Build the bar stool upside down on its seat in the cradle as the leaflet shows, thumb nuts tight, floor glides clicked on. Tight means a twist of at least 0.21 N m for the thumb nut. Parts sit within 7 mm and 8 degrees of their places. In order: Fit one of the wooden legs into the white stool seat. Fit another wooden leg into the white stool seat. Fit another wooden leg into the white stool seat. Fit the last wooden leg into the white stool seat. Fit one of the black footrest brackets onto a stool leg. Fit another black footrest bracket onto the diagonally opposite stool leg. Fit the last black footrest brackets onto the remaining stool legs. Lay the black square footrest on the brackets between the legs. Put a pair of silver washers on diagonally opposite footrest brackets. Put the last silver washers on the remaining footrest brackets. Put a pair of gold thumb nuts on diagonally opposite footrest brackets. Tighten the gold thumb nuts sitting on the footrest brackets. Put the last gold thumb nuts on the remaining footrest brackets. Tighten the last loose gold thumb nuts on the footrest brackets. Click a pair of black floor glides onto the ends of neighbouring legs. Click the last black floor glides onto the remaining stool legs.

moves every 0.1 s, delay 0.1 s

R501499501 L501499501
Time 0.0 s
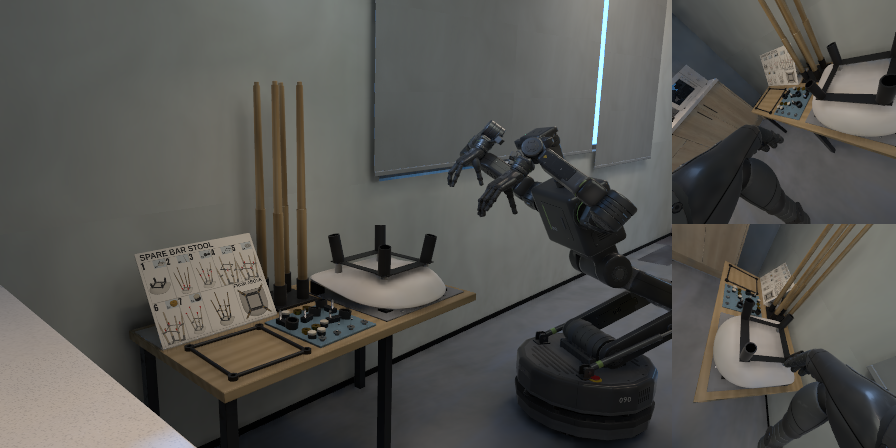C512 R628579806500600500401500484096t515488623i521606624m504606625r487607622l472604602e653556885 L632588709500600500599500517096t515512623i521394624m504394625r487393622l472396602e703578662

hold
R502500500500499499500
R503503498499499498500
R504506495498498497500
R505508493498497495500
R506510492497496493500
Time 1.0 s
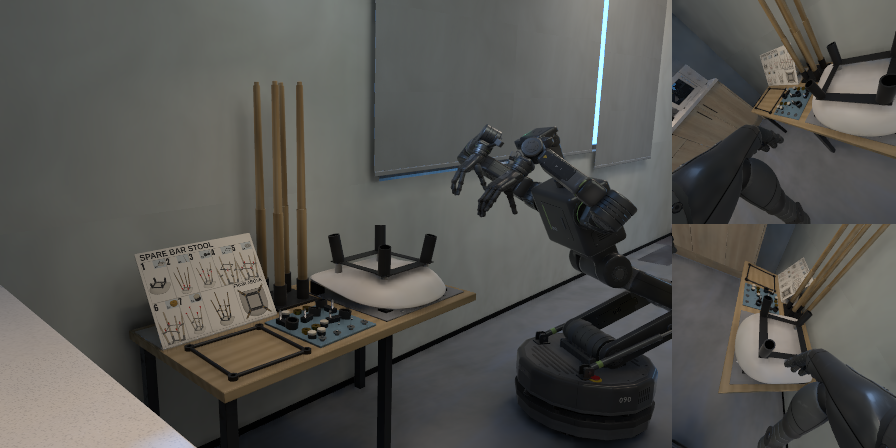C512 R632585800514599495404512475096t515488623i521606624m504606625r487607622l472604602e650560884 L632588709500600500599500517096t515512623i521394624m504394625r487393622l472396602e703578662

R517517485493493486500
R519517484492492484500
R522517484491492483500
R524516483491492481500e487529497
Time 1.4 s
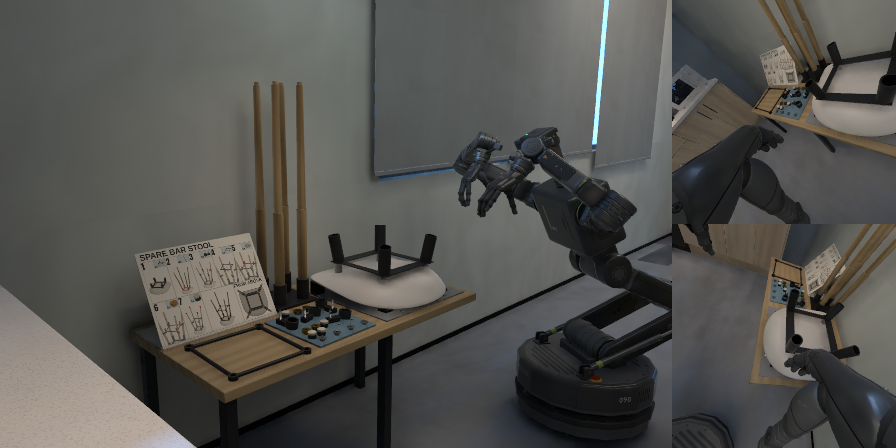C512 R639593794534593489411528463096t515488623i521606624m504606625r487607622l472604602e645568883 L632588709500600500599500517096t515512623i521394624m504394625r487393622l472396602e703579662

R526514483490492479500e487531495
R528510484489492478500e488534495
R529507485488493476500e490536496
R529504486487493475500e491539495
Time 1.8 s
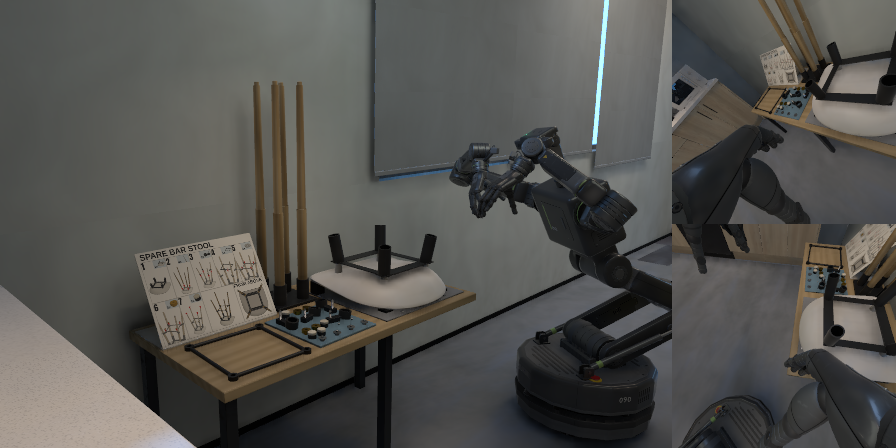C512 R651598786560578482426545449096t515488623i521606624m504606625r487607622l472604602e640580881 L632589709500600500599500517096t515512623i521394624m504394625r487393622l472396602e703579662

R529500487486494473500
R527496489486495472500
R525491491486496470500e498544497
R521488493485497469500e501547497 L501498501
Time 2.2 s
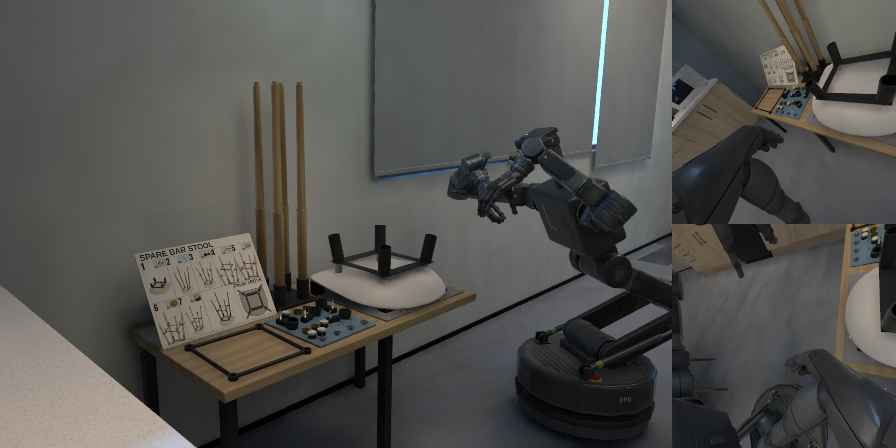C512 R663598780585547476451556434096t515488623i521606624m504606625r487607622l472604602e638595880 L632588709500600500599500517096t515512623i521394624m504394625r487393622l472396602e703579662

R517485496485498468500e504549497
R511481498485499467500
R504479501485500465500
R497478503486501464500
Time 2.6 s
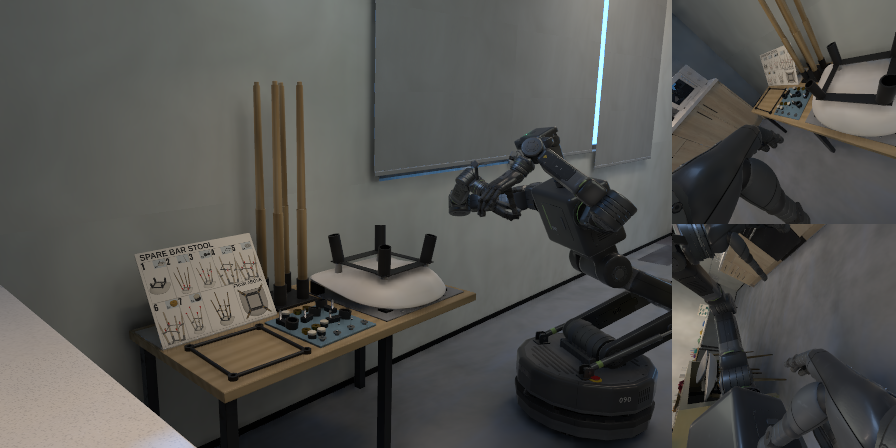C512 R670590778597500474479557420096t515488623i521606624m504606625r487607622l472604602e639614879 L632588709500600500599500517096t515512623i521394624m504394625r487393622l472396602e703578662

R489479507486502463500
R482482509487503462500
R474486512488504462500
R467491514488505461500
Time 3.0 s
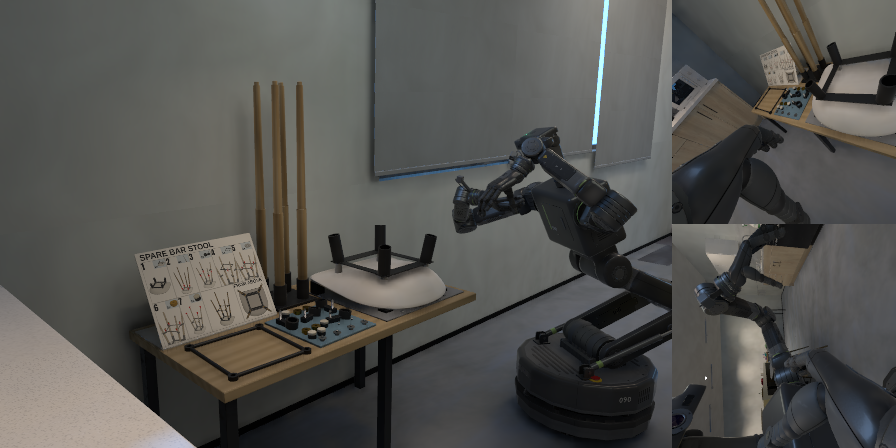C512 R666580780582448477503544410096t515488623i521606624m504606625r487607622l472604602e646633879 L632588709500600500599500517096t515512623i521394624m504394625r487393622l472396602e703578662

R461497517489506460500
R456506519490507460500
R453515522491507460500
R452524524492507460500
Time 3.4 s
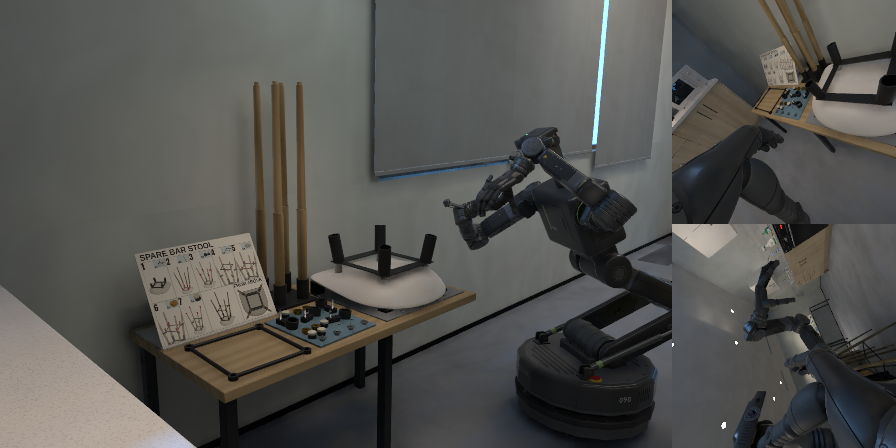C512 R648577786540410483515524404096t515488623i521606624m504606625r487607622l472604602e660651880 L632588709500600500599500517096t515512623i521394624m504394625r487393622l472396602e703578662

R452533525493507459500e548530505
R454543527494507459500e549525506
R458552528495507460500e552522506
R464560530495507460500e554519505
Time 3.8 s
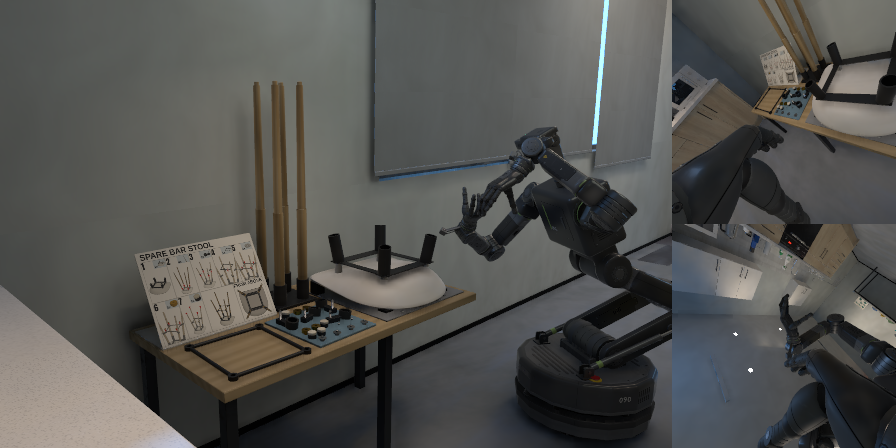C512 R626590797483402491513506401096t515488623i521606624m504606625r487607622l472604602e679664882 L632588709500600500599500517096t515512623i521394624m504394625r487393622l472396602e703578662

R470567531496507460500e555514505
R478572531496506461500e555510505
R487576531496506462500e555505504
R496578531496505462500e555501504
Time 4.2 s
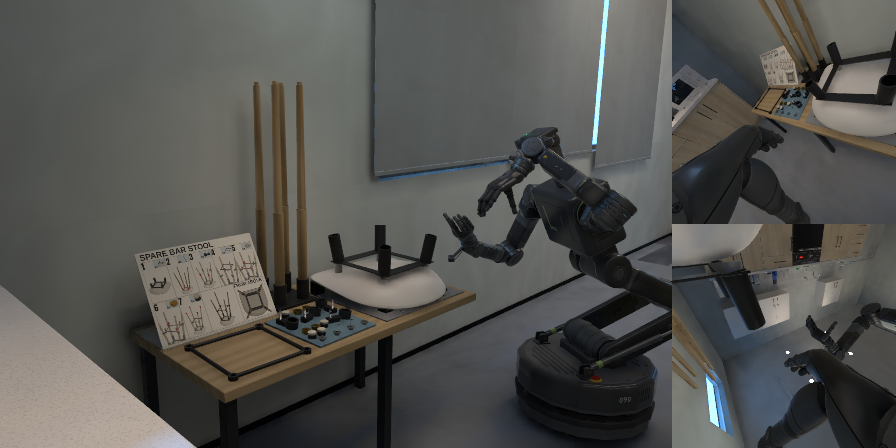C512 R612618810433425500504496400096t515488623i521606624m504606625r487607622l472604602e701670885 L632588709500600500599500517096t515512623i521394624m504394625r487393622l472396602e703579662

R505578531497505463500e554497504
R513578531497505464500e552493504
R521577530497505465500
R528572530496504466500
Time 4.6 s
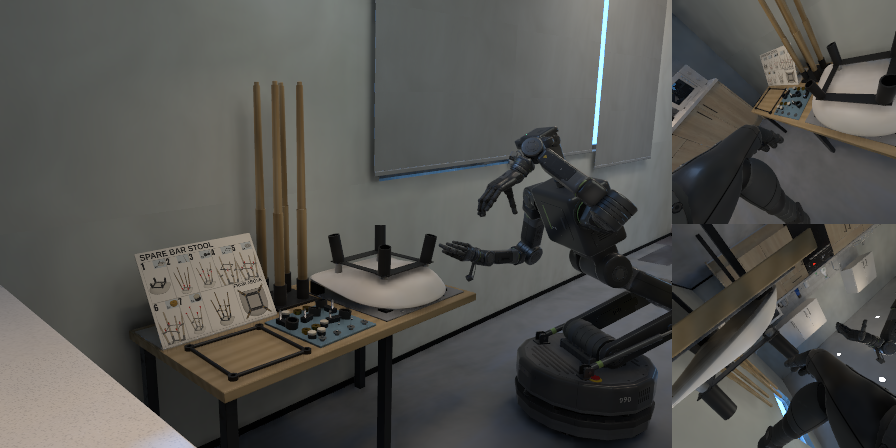C512 R611652823405469508494492401096t515488623i521606624m504606625r487607622l472604602e723668888 L632588709500600500599500517096t515512623i521394624m504394625r487393622l472396602e702578662

R534569531494504466500
R538566532491505465500
R543563533488507465500
R547557532486508465500e541480496
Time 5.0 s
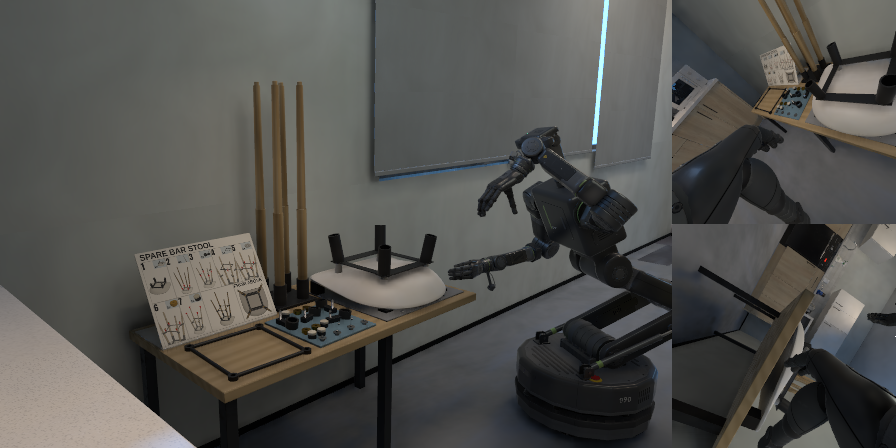C512 R624683835403518514484489402096t515488623i521606624m504606625r487607622l472604602e742661889 L632588709500600500599500517096t515512623i521394624m504394625r487393622l472396602e702578662

R552550531484509466500e540479494
R553541528484509468500e537478493
R554534526484510470500e533477494
R553527523485510473500e530477493
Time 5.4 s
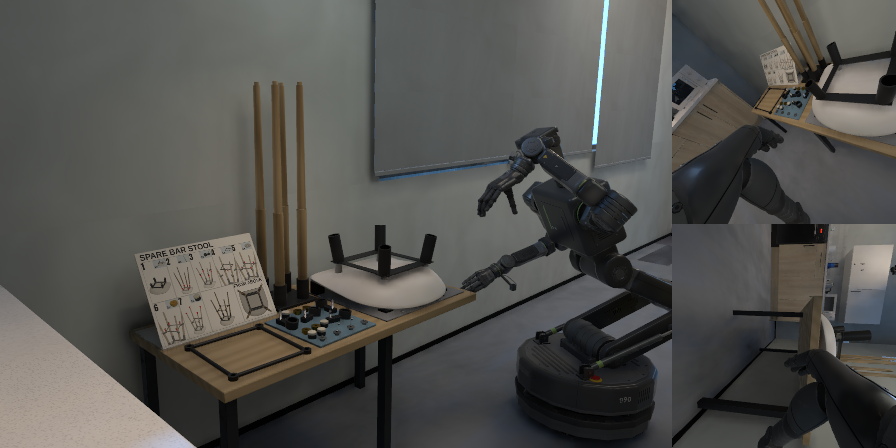C512 R645706848424563515465480408096t515488623i521606624m504606625r487607622l472604602e757652889 L632588709500600500599500517096t515512623i521394624m504394625r487393622l472396602e702579662

R552521520486509476500e527477494
R548514518487509478500e524477494
R545509516488509480500e522477495
R541505514489509483500e518479495
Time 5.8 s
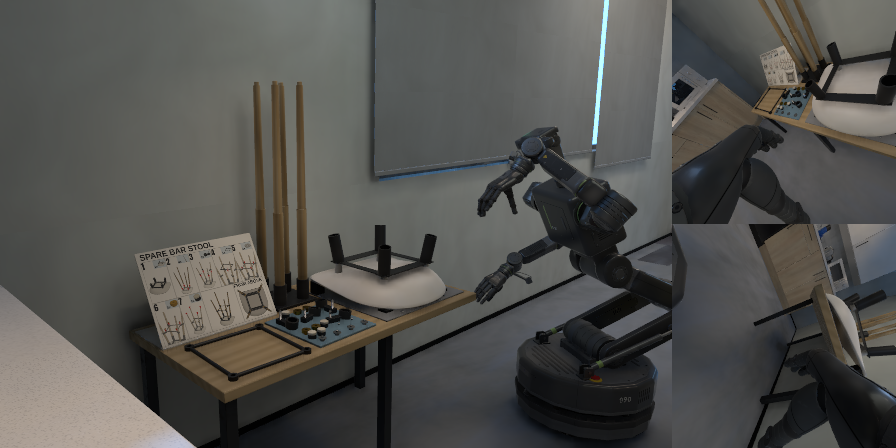C512 R668716856453588507446478419096t515488623i521606624m504606625r487607622l472604602e768642888 L632588709500600500599500517096t515512623i521394624m504394625r487393622l472396602e702579662

R537502513490508485500e515479498
R532499511491507487500e513480499
R528498509492506489500e510483499
R524498507493505490500e508487498
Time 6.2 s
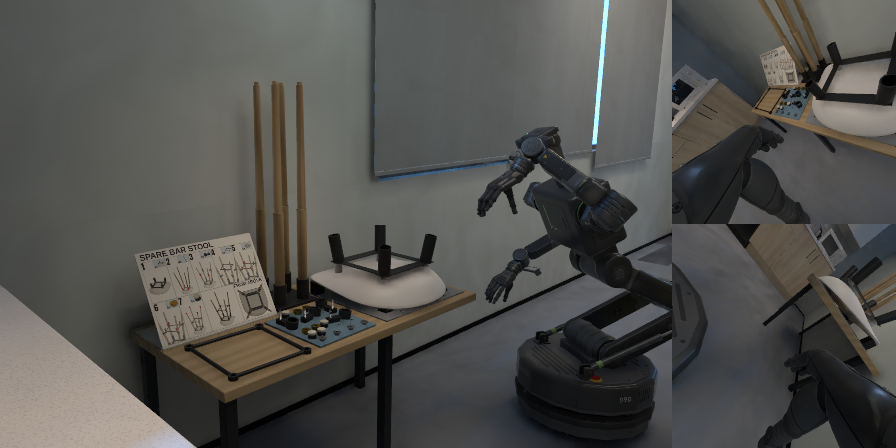C512 R684717860473596498433480429096t515488623i521606624m504606625r487607622l472604602e775633886 L632588709500600500599500517096t515512623i521394624m504394625r487393622l472396602e702578662

R519496507494504492500e507488499
R516496505495504494500e506488500
R512497504497503496500e504491500
R508498503498502497500
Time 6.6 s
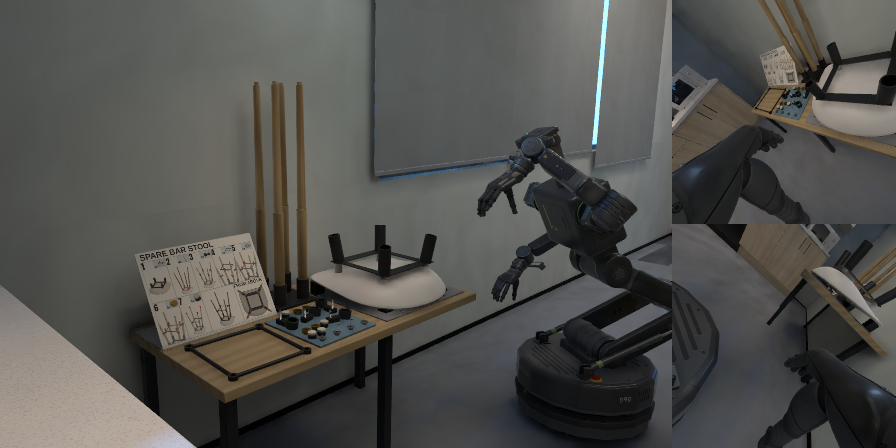C512 R692716863484598490426482435096t515488623i521606624m504606625r487607622l472604602e778628886 L632588709500600500599500517096t515512623i521394624m504394625r487393622l472396602e702578662

hold
hold
R501500500
hold
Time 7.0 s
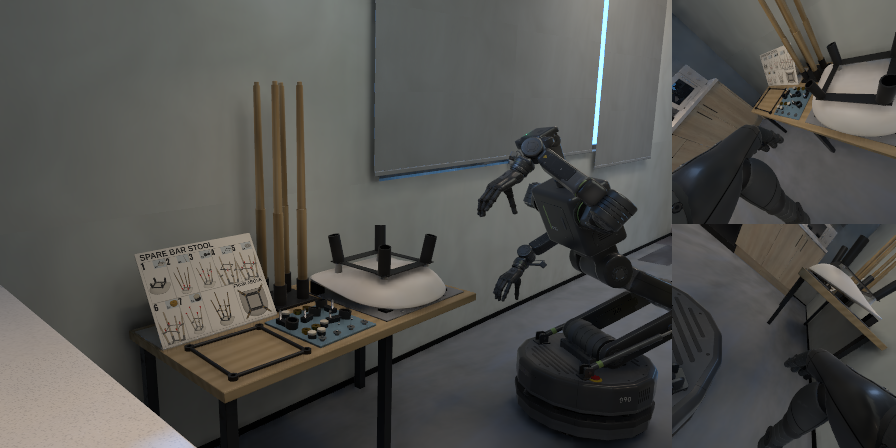C512 R694716863487598489424483437096t515488623i521606624m504606625r487607622l472604602e779626886 L632588709500600500599500517096t515512623i521394624m504394625r487393622l472396602e702579662

hold
L497511504504497501500t500498501i500502501m500502500r500502500l500501501
L493525508508495502500t500493501i500507501m500508500r500508500l500505503
L490537511512492503500t500489501i500511501m500512500r500512500l500508504
